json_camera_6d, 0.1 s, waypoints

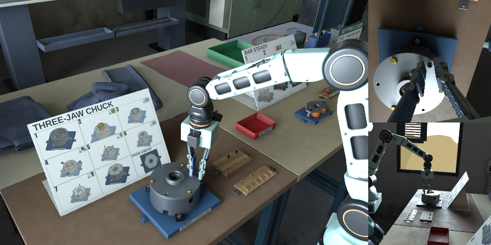R 41 153 1007, -3 84 55, 89 27 -37, 18. Camera 805, 3 -83 -55
{"arm": {"position": [0.041, 0.153, 1.007], "rotation": [0.455, -0.476, 0.753, 0.890, 0.268, -0.369], "gripper": 0.018}}

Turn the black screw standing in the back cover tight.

{"arm": {"position": [0.041, 0.152, 1.007], "rotation": [-0.008, -0.546, 0.838, 1.000, 0.015, 0.019], "gripper": 0.000}}
